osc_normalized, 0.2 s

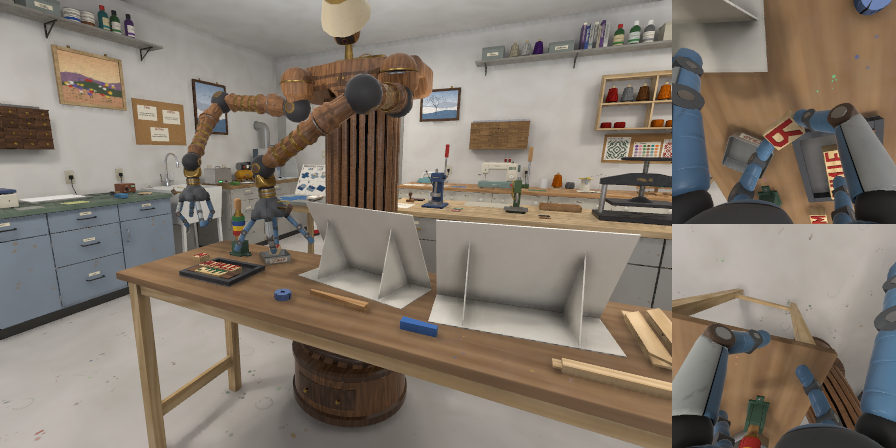R 392 -611 907, 0 1 -100, -86 51 0, 58, tips 0 -39 179, 147 0 157, 0 39 179, -146 0 157. L 530 -51 904, -7 7 -99, 85 52 -2, 47, tips 0 33 179, 132 0 169, 0 -34 179, -132 0 168. Base. Camera 1493 707 1236, -87 -46 -20, -47 88 0

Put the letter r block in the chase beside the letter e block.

[0.000, 0.000, 0.000, 0.000, 0.000, 0.000, 0.40, 0.000, 0.000, 0.000, 0.000, 0.000, 0.000, 0.000, 0.000, 0.000, 0.000, 0.000, 0.000, 0.069, -0.108, 0.063, -0.002, -0.004, 0.517, 0.67, 0.000, 0.000, 0.000, 0.000, 0.000, 0.000, 0.000, 0.000, 0.000, 0.000, 0.000, 0.000, 0.000, 0.000, 0.000]
